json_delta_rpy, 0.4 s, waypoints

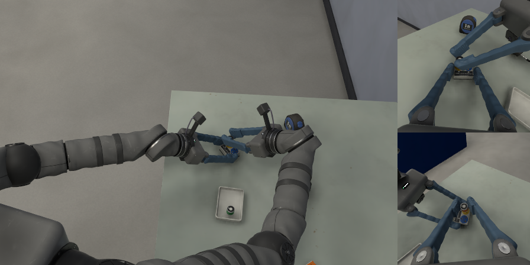R 696 -279 59, 34 75 -57, 91 -41 0, 19. L 674 -276 23, 56 -65 -51, -76 -65 0, 50. Camera -141 -397 1047, 63 16 -76, 30 -95 4

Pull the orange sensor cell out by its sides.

{"right": {"position": {"x": -0.1, "y": -0.5, "z": 14.7}, "rotation": {"roll": 0.1, "pitch": 0.0, "yaw": 0.0}, "grip": 0.10}, "left": {"position": {"x": -0.2, "y": 0.9, "z": 0.1}, "rotation": {"roll": 0.3, "pitch": 0.1, "yaw": 0.2}, "grip": 0.32}}
